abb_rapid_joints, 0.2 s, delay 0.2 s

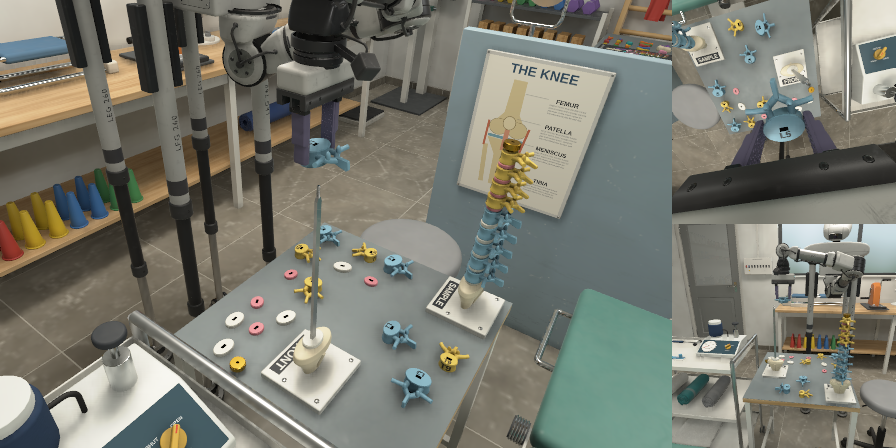R joints -16 113 77 96 66 100 -85, 628 -292 1132, 0 -1 -100, 0 -100 1, 52. Torso joints 652. Base. Camera 977 -780 1407, -44 70 -56, 83 56 5
MoveAbsJ [-15.9,112.7,76.6,96.2,65.7,99.5,-85.2], vmax, fine, tool0;
g_MoveTo 51.8;
Set_torso [652.3];
Set_base [0.0,0.0,0.0];

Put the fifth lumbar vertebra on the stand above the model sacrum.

MoveAbsJ [-7.8,112.4,80.9,84.4,68.5,100.1,-80.4], vmax, fine, tool0;
g_MoveTo 43.3;
